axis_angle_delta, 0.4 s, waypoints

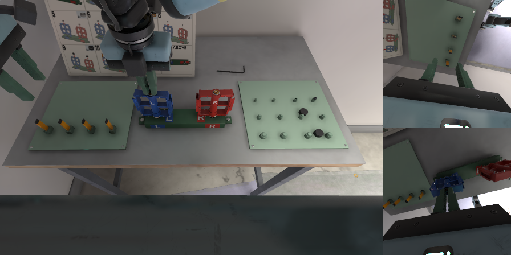R 469 94 132, -1 0 -100, -6 -100 0, 7. L 448 324 165, 0 1 -100, -100 0 0, 45. Base. Head 0 60. Camera 189 0 443, 50 0 -87, 0 -100 0

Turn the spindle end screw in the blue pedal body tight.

right position: 0.0 0.1 0.0; rotation: 0.02 0.00 1.00 34.5; gripper: 2.2
base: 0.0 0.0 0.0
head: 0.1 -0.1
